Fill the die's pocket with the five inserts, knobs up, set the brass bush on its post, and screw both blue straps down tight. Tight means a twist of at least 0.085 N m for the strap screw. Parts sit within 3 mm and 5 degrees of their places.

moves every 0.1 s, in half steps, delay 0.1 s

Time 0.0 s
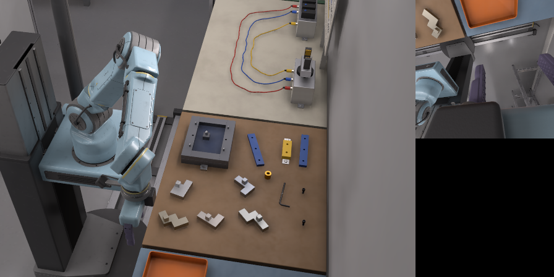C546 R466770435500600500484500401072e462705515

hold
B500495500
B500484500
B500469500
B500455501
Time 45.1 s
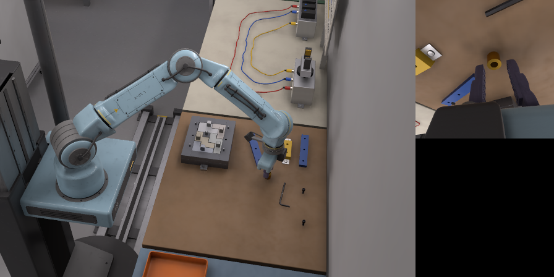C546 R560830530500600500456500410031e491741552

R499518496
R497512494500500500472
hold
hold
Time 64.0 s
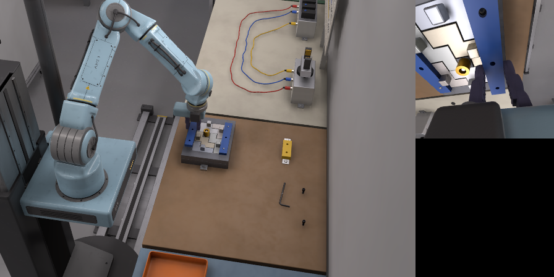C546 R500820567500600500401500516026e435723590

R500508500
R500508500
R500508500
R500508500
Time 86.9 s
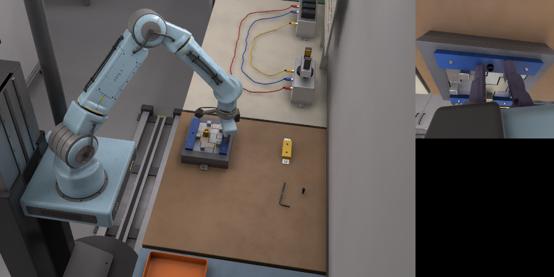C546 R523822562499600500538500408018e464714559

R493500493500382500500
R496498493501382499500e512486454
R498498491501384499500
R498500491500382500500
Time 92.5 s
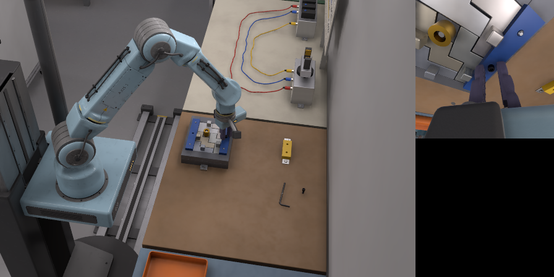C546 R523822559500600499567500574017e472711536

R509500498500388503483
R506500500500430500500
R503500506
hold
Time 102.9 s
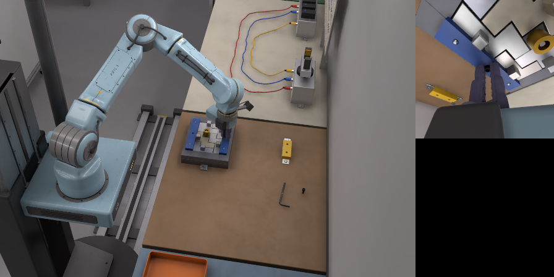C546 R525822559502600499425502566010e455739592

R506500497
R507496496
R506492497501498501500
R504484496500494500500
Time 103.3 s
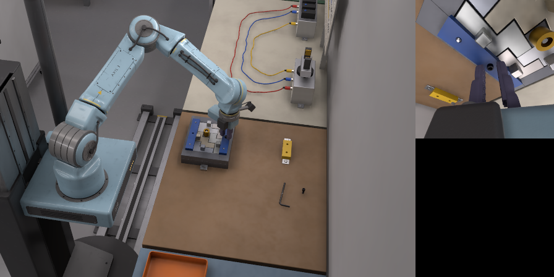C546 R526821559500600500425500566017e457739591

R510480491500486500500
R528478478500470500500
R546478464500452500503
R556486455500438500500
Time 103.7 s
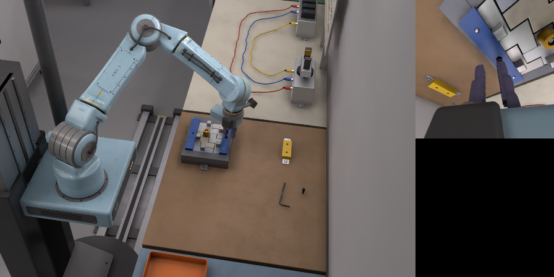C546 R530817555500600500415500553017e459736587

R562494450500432500500e560490438
R565500450500430500500e562498437
R565500450500430500500e560498433
R564500448500430500500e556500431
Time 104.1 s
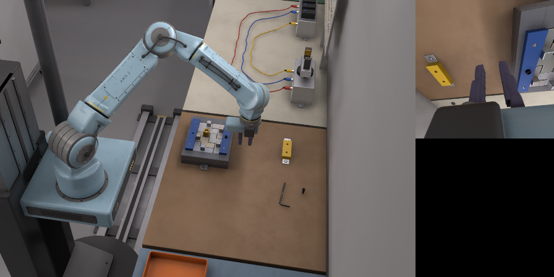C546 R546816543500600500400500498020e475733570

R565500447500428500500e556508431
R564500448500430500500
R564500448501430499500
R562500450501430499500
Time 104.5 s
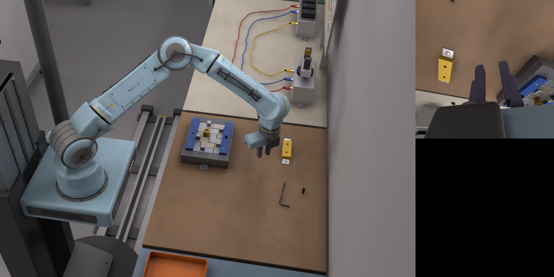C546 R558816533499600500412499453020e484734558

R565502450500428500500
R567508448500428500500
R564518448500430500500
R562530450501432499500
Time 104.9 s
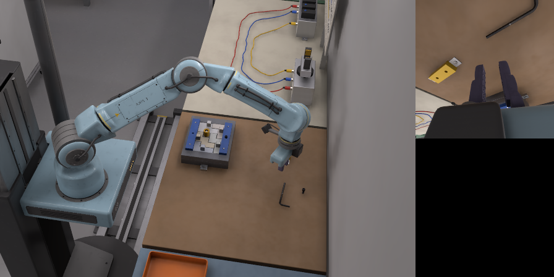C546 R574818520499600500455499411020e497743537

R559542452501434499500
R547544463499448499500
R534538475499464499500
R516526488501480499500
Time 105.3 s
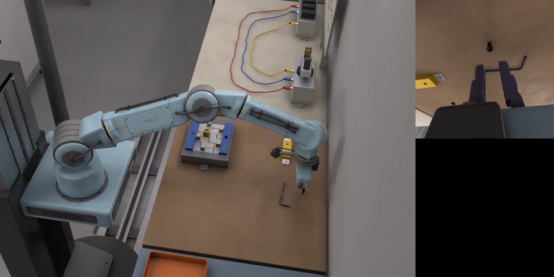C546 R584826512499600500493500400020e505758525

R506514495
hold
R501502501
hold
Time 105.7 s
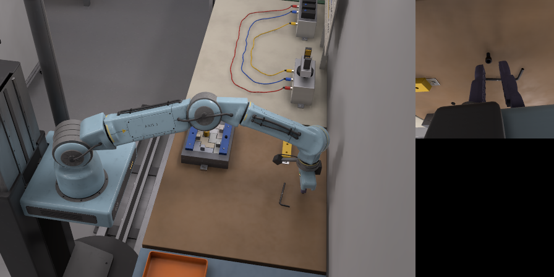C546 R585828511500600500496500400020e506760524

hold
R500506503
R500512503
R500514500
R500512497500500500495
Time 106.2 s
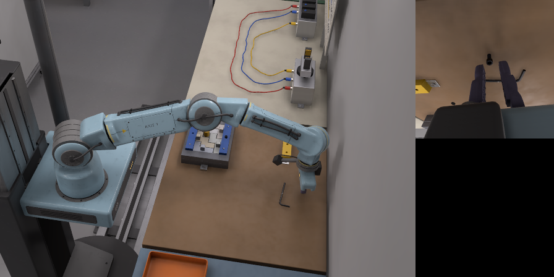C546 R585829512500600500496500400020e506761524

R499508496
R500504494500500500480
hold
hold
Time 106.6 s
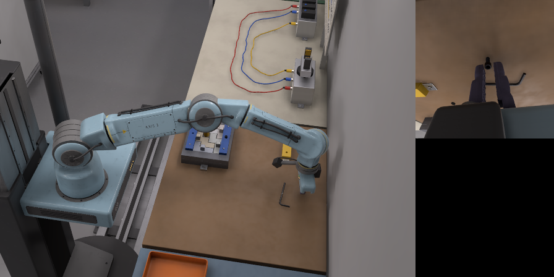C546 R585831511500600500496500400009e506761523

hold
R499500501
R493494504
R484486512500498500500
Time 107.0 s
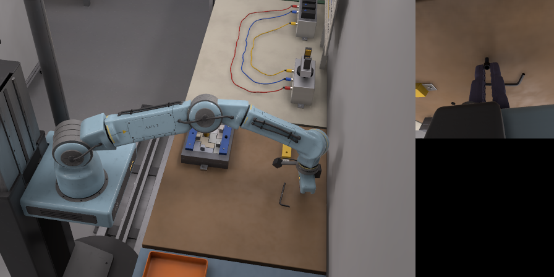C546 R585831511500600500496500400008e506761523

R460466525500496500500e474432542
R438448536499494501500
R419428548497492500500
R408422556500492500500
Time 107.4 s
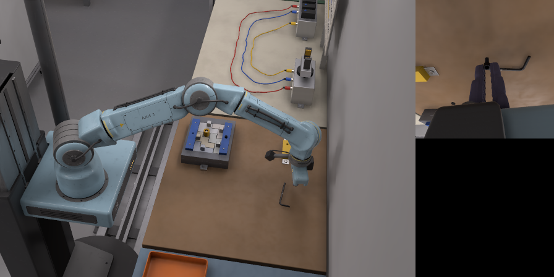C546 R575822517500600500499500400008e497741534

R402434561500492500500
R397452562500492503500
R397472562500492503500
R400488560499492501500e426438540
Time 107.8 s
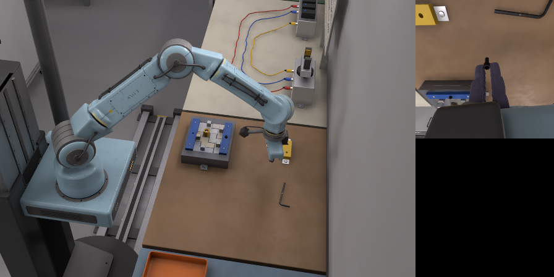C546 R554810530500600500505500400008e480720543

R399498561499490501500e427446538
R402500561500490500500e430454530
R400500560501492501500
R399500561499492501500
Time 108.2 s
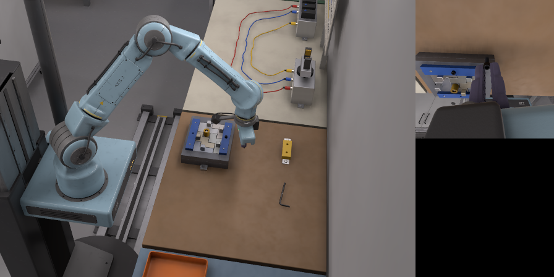C546 R535809542500600500511500401008e468711549

R400500562499492501500
R402502561500492500500
R402510558501492501500
R406520557501492501500
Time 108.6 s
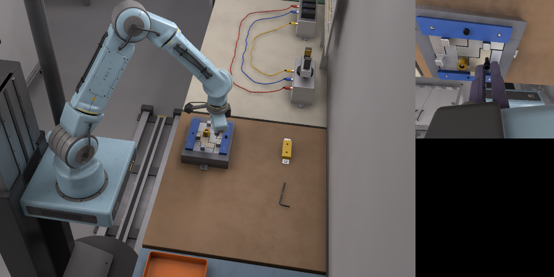C546 R513809555500600499517499401008e452703553

R424528547500492500500
R444530534e479502524
R471524518
R490514507
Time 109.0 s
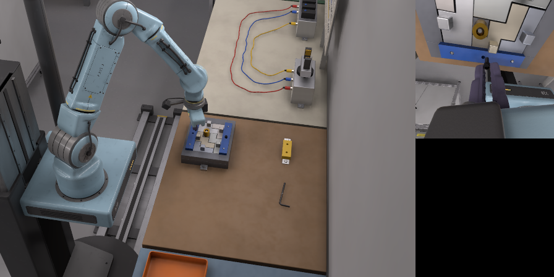C546 R496815565500600500521500402008e444701557

hold
R500500500500498500500
hold
hold
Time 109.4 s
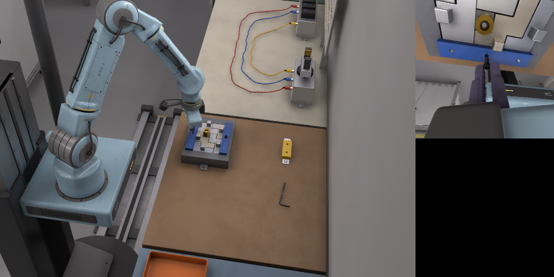C546 R495816566500600500522500403008e444701558

hold
R500502500
R499506499501500501500
R499510499
R500510500
